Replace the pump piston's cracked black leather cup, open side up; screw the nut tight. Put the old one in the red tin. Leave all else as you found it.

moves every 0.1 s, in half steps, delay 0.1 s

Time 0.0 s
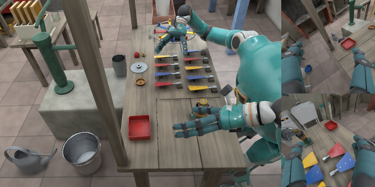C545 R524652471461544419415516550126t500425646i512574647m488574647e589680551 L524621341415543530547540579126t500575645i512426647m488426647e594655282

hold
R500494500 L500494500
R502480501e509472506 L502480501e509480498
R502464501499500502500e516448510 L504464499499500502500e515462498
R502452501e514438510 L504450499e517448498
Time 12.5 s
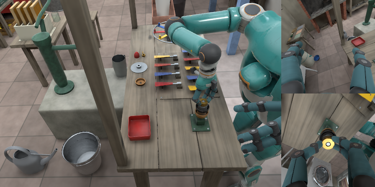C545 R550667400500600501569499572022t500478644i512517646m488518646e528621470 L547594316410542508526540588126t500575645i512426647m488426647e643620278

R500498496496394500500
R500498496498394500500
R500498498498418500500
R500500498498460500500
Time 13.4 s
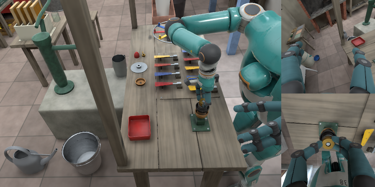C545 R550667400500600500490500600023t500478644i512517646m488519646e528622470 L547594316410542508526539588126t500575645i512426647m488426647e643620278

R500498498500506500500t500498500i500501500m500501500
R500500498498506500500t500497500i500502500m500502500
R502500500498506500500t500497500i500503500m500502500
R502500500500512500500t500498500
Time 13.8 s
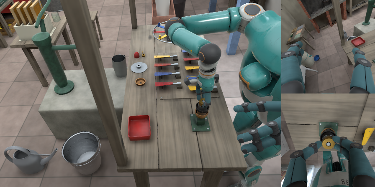C545 R550667399500600500494500600029t500475644i512520647m488522647e528622470 L547594316410542508526539588126t500575645i512426647m488426647e643620278

R500500500502548500500t500501500
R500500500502586500500t500503500
R500500500502602500500
R500500500502606500500e500490502
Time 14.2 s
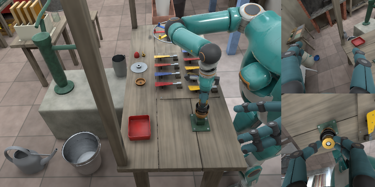C545 R550667399500600500546500589029t500476644i512522647m488523647e528622470 L547594316410542508526539588126t500575645i512426647m488426647e643620278

R500500500502608500500i500499499
R500500500502608500500
R500500500502606500500m500500499
R500500498502606500500
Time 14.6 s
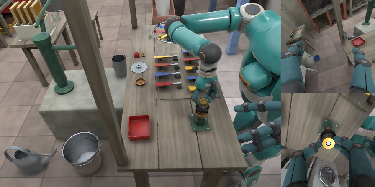C545 R550667399500600500596500529029t500476644i512522646m488523647e528620471 L547594316410542508526539588126t500575645i512426647m488426647e643620278

R500500500502608500500
R500500500502608500500
R500500500502608500500
R500500498502606500500i500498500
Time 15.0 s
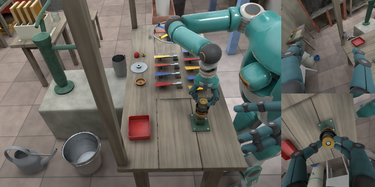C545 R550667399500600500587500451029t500476645i512522646m488523646e528620470 L547594316410542508526539588126t500575645i512426647m488426647e643620278

R500500500502606500500
R502500500500608500500
R502500500500608500500t500501499e500490504
R500500500502608498500
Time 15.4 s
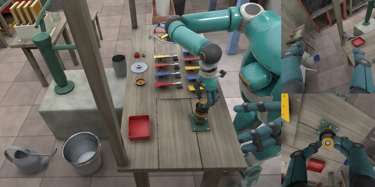C545 R550667399500600500525500403029t500475645i512521646m488523646e528619471 L547594316410542508526539588126t500575645i512426647m488426647e643620278

R500500500502606498500t500502499
R500500498502606500500i500501500
R500500500502606500500
R500500500502606500500t500503499
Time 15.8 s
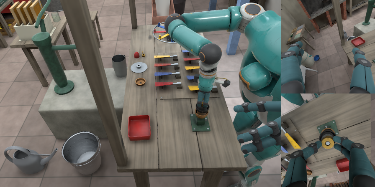C545 R550667400500600500448500414029t500475644i512521646m488523646e528618471 L547594316410542508526539588126t500575645i512426647m488426647e643620278

R500500498502606500500
R500500498502608500500
R500500498502608500500
R500500500502608500500
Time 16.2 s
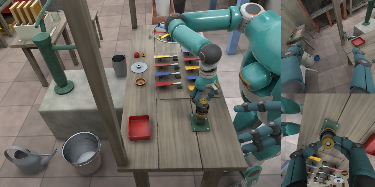C545 R551667399500600500403500477029t500476644i512521646m488523646e528617471 L547594315410542508526539588126t500575645i512426647m488426647e643620278

R500500500502608500500t500503500
R498500500502608500500i500499500
R498500500502608500500
R500500500502600500500
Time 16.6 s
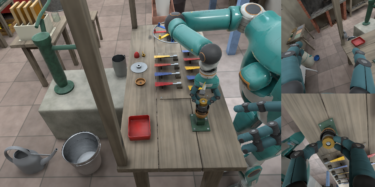C545 R551667399500600500416500554028t500477644i512521646m488523646e528616471 L547594315410542508526539588126t500575645i512426647m488426647e643620278

R500500500502562500500
R500500500500522500500
hold
hold
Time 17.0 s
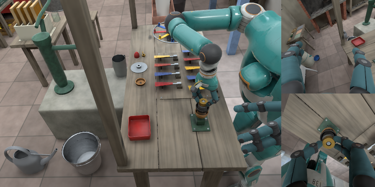C545 R551667399500600500434500575028t500477644i512522647m488523646e528615471 L547594315410542508526539588126t500575645i512426647m488426647e643620278

Rt500498501i500499500m500497501
Rm500496501
Rt500498501
hold
R500500500t500503499i500496499m500497498
Rt500507498i500494498m500495498
R500500500500492500500t500505499i500496499
R500500500500456500500t500505499i500496499e500494500
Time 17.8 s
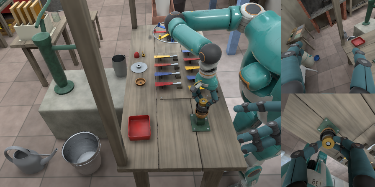C545 R551667399500600500432500574026t500477645i512520646m488520646e528616471 L547594315410542508526539588126t500575645i512426647m488426647e643620278

R500498500498416500500t500506498i500495498m500495498
R500498500498396500500t500507498i500494498m500494498
R500500500498392502500t500508498i500493498
R500500498498390502500
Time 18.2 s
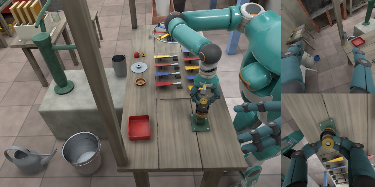C545 R551667399500600500401500512025t500477645i512520646m488519646e528616471 L547594315410542508526539588126t500575645i512426647m488426647e643620278

R500498500498390500500
R500498500498392500500m500494498
R500500500498392500500t500509497i500493498e500500500
R500500498498392500500
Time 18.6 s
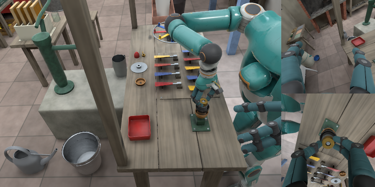C545 R551667400500600500423500437025t500477645i512520646m488519646e528617471 L547594315410542508526539588126t500575645i512426647m488426647e643620278

R500498498498390500500
R500498500498390500500
R500500498498390500500t500510497i500492498m500493498
R500500498498392500500m500492498
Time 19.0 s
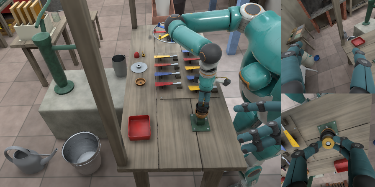C545 R551667400500600500493500400025t500477645i512520646m488519646e528619471 L547594316410542508526539588126t500575645i512426647m488426647e643620278

R500498498498392500500t500511496i500491497e500498500
R500500498498390500500
R500500498498390500500
R500498498498392500500
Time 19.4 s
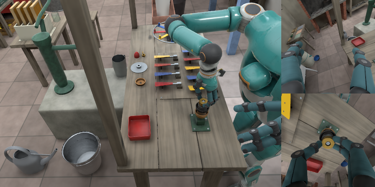C545 R551667400500600500568500427024t500477645i512519646m488518646e528619470 L547593316410542508526540588126t500575645i512426647m488426647e643620278

R500498498498392500500
R500500498498390500500
R500500498496390500500e500498502
R500498498496392500500
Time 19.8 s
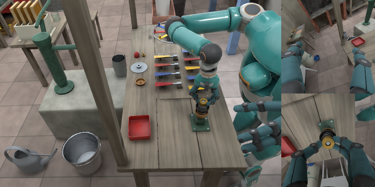C545 R551667400500600500600500498024t500477645i512519646m488518646e528620470 L547594316410542508526539588126t500575645i512426647m488426647e643620278

R500498498498392500500
R500500498498392500500
R500500498498390500500
R500498498498390500500
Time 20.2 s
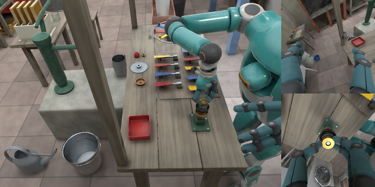C545 R551667400500600500570500571024t500478644i512520646m488519646e528621470 L547594316410542508526539588126t500575645i512426647m488426647e643620278

R500500498498392500500
R500500498498392500500
R500498500498398500500e500496500
R500500500498436500500
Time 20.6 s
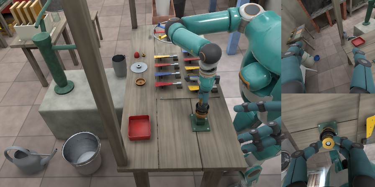C545 R551666399500600500499500600024t500478644i512520646m488519646e528621470 L547594316410542508526539588126t500575645i512426647m488426647e643620278

hold
R500500500500496500500
hold
hold
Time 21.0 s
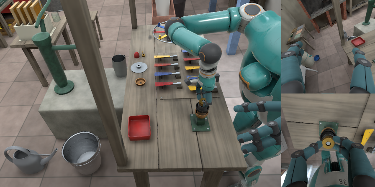C545 R551666399500600500489500599024t500478644i512520646m488519646e528621470 L547594315410542508526539588126t500575645i512426647m488426647e643620278

R500500498500504500500t500508498i500493498m500494498
R500500498500506500500t500503499i500498499m500498499
R500500500500508500500t500499500i500501500m500501500
R500500500500516500500t500498500i500502500m500502500
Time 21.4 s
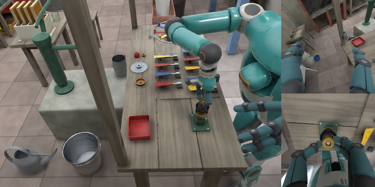C545 R551666399500600500493500600026t500477645i512521646m488520647e528621470 L547594316410542508526539588126t500575645i512426647m488426647e643620278

R500500500500550500500t500497500i500503500m500502500
R500500500502586500500i500502500
R500500500502602500500
R500500500502606500500t500501500
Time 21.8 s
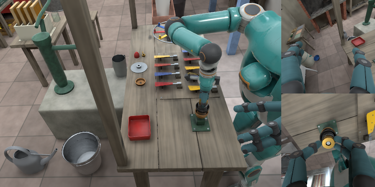C545 R551666399500600500545500589032t500474645i512523646m488522647e528621470 L547594316410542508526539588126t500575645i512426647m488426647e643620278

R500500500502608500500i500501500m500501500
R500500500502608500500t500501500i500502500m500503500
R500500500502608500500t500499501
R500500500502606500500
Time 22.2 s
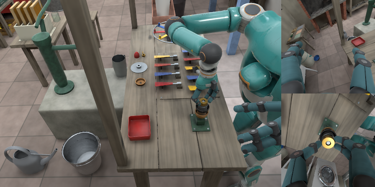C545 R551666399500600500596500530032t500475645i512525646m488524647e528621470 L547594315410542508526539588126t500575645i512426647m488426647e643620278

R500500500502606500500
R500500500502608500500
R500500500502608500500e500490502
R500498500502608500500
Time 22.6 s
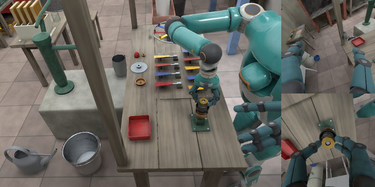C545 R551667399500600500588500452034t500474646i512525646m488525647e528619470 L547594315410542508526539588126t500575645i512426647m488426647e643620278

R500498500502608500500
R500500500500608500500
R500500500500606500500
R500500500502606498500
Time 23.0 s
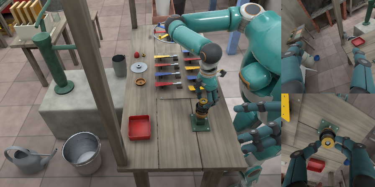C545 R551666399499600500526500404034t500474646i512525646m488525647e528618471 L547594315410542508526539588126t500575645i512426647m488426647e643620278

R500502500502606498500
R500500500502606500500
R500500500502608500500
R500500500502608500500
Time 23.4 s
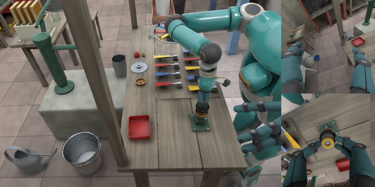C545 R551666399500600500449500414034t500474646i512525646m488525647e528618471 L547594315410542508526539588126t500575645i512426647m488426647e643620278

R500500500502606500500
R500500500502606500500e500488502
R500500500502608500500
R500500500502608500500
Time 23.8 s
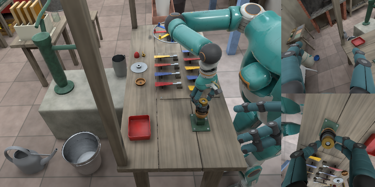C545 R551666399500600500403500477034t500474646i512525646m488525647e528616471 L547594315410542508526539588126t500575645i512426647m488426647e643620278

R500500500502606500500
R500500500502606500500
R500500500502608500500
R500500500502600500500
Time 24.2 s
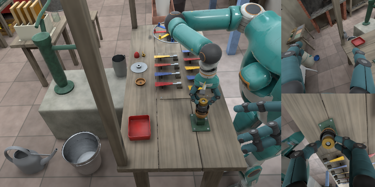C545 R551666399500600500416500554034t500474646i512525646m488525647e528615471 L547594315410542508526539588126t500575645i512426647m488426647e643620278

R500500500500562500500
R500500500500522500500
hold
R500500500500500500500
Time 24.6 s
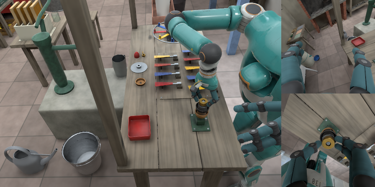C545 R551666399500600500434500575034t500474646i512525646m488525647e528615471 L547594315410542508526539588126t500575645i512426647m488426647e643620278

Rt500505500i500496500m500495500
Ri500495500
Rt500506500m500495500
Rt500500499i500495500m500495500
Ri500495500m500499499
R500500500t500505499i500499500m500498499
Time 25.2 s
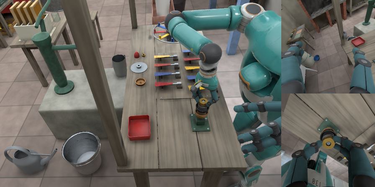C545 R550666399500600500434500575028t500475646i512520647m488520647e528615471 L547594316410542508526539588126t500575645i512426647m488426647e643620278

Rt500511497i500497498m500495498
Rt500515496i500494498m500492498
R500500500500492500500t500514495i500492497m500490497
R500498502500456500500t500513496i500491497
R500498502498416500500
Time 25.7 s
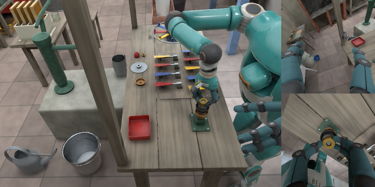C545 R551666399500600500429500570025t500478645i512520646m488520647e528615471 L547594315410542508526539588126t500575645i512426647m488426647e643620278

R498500502498396500500
R498498500498392500500e500500500
R498498500498392500500
R498500500498390502500
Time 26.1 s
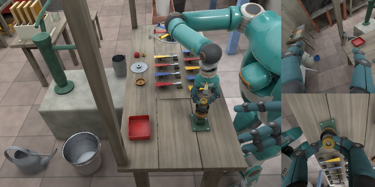C545 R551666399500600500400500502025t500478646i512520646m488520646e528616471 L547593316410542508526539588126t500575645i512426647m488426647e643620278

R498500500498390502500
R498498500498392500500
R498498498498392500500
R498500498498392500500
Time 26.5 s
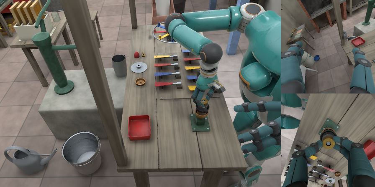C545 R551666400500600500430500428025t500478646i512520646m488520646e528618471 L547594316410542508526539588126t500575645i512426647m488426647e643620278

R498498498498392500500e500500502
R498498498496392500500
R498500498496392500500
R499500496498392500500
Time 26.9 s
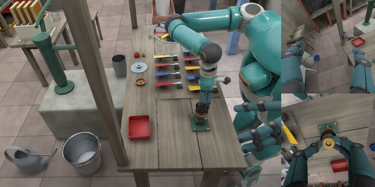C545 R551666400500600500503500400025t500478646i512520646m488520646e528618471 L547593316410542508526539588126t500575645i512426647m488426647e643620278

R499498496498392500500
R500498496498392500500
R500500496496392500500e500498500
R500500496496392500500
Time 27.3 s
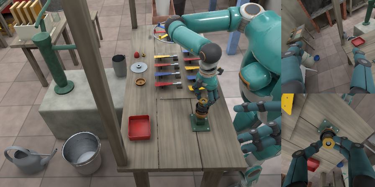C545 R551666400500600501574501433025t500478646i512520646m488520646e528619471 L547594316410542508526539588126t500575645i512426647m488426647e643620278

R500498496498390500500
R502498496498390500500
R502500496498392500500
R502500498498392500500
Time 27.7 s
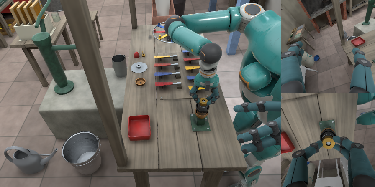C545 R550666400500600500600500508025t500478646i512520646m488520646e528620470 L547594316410542508526539588126t500575645i512426647m488426647e643620278

R502498498498390498500
R502500498498390498500e500500500
R502500498498392500500
R502498500498392500500
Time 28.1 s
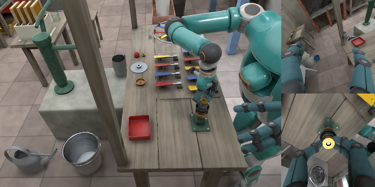C545 R550666399500600500563500578025t500478646i512520646m488520647e528621470 L547594315410542508526539588126t500575645i512426647m488426647e643620278

R502500500498392500500
R502500500498400500500
R502500500500436500500
R500500500500476500500
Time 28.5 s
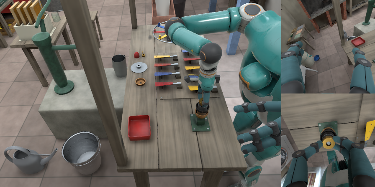C545 R551666399500600500494500600025t500478646i512520646m488520646e528622470 L547594315410542508526539588126t500575645i512426647m488426647e643620278

hold
hold
R500500500500504500500t500510497i500494498m500493498
R500500500500508500500t500503499i500498499m500498499
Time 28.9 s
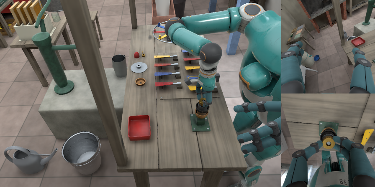C545 R551666399500600500489500599025t500478646i512520646m488520647e528622470 L547594315410542508526539588126t500575645i512426647m488426647e643620278

R500500500500508500500t500499500i500501500m500501500
R500500502500514500500t500498500i500502500m500502500
R500500502502550500500t500497500i500503500m500503500
R500500500502586498500t500497500i500504500m500503500
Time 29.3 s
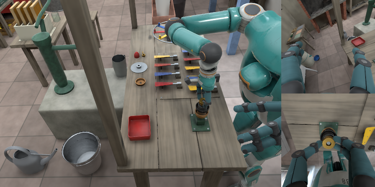C545 R551666399500600500501500600029t500476646i512521646m488522647e528622470 L547594315410542508526539588126t500575645i512426647m488426647e643620278

R500500498502604500500i500503500
R500500500502606500500m500502500e500490502
R500500500502606500500
R500500500502608500500i500501500
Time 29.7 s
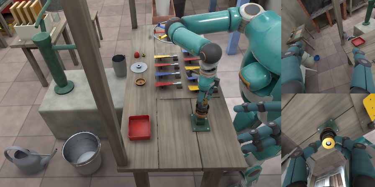C545 R551666399500600500570500572034t500473646i512525646m488525647e528620470 L547593315410542508526539588126t500575645i512426647m488426647e643620278

R500500500502608500500
R500500500502608500500
R500500500502606500500
R500500500500606500500
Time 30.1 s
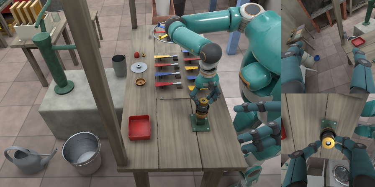C545 R551666399500600500600500499035t500473646i512525646m488525647e528620470 L547594315410542508526539588126t500575645i512426647m488426647e643620278

R500498500500608500500
R500500500502608500500
R500500500502606498500
R500500500502608498500
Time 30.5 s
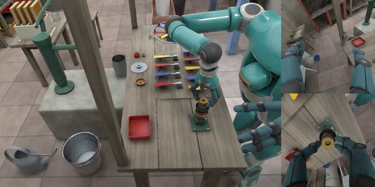C545 R551666399500600500569500428035t500473646i512525646m488525647e528619470 L547594316410542508526539588126t500575645i512426647m488426647e643620278

R500500500502608500500e500488502
R500500500502606500500
R500500500502606500500
R500500500502606500500
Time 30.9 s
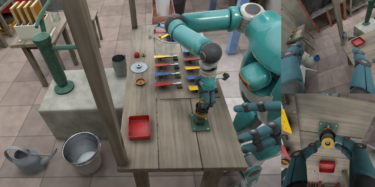C545 R551666399500600500496500400035t500473646i512525646m488525647e528617471 L547594315410542508526539588126t500575645i512426647m488426647e643620278

R500500500502606500500
R500500500502608500500
R500500500502608500500
R500500500502608500500
